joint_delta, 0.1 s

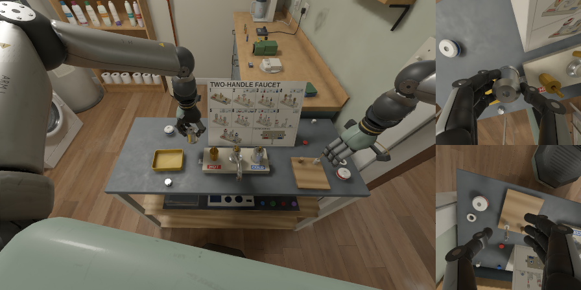R joints 110 52 -120 95 -74 11 13, 543 -355 160, 0 0 -100, -49 87 0, 56, tips 0 -38 145, 23 36 147, 0 36 147, -23 35 147. L joints 108 31 -124 94 -65 12 -133, 572 211 136, 2 2 -100, -24 -97 -2, 41, tips 0 27 145, 23 -21 145, 0 -31 147, -23 -23 146. Torso joints 760. Base. Head 11 53. Camera 129 14 678, 59 12 -80, 19 -98 0

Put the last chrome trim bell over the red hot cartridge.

Rt500499500i500500500m500500500r500500500 L530498530582473502577485t500488497i500501500m500515497r500503499 B500500500
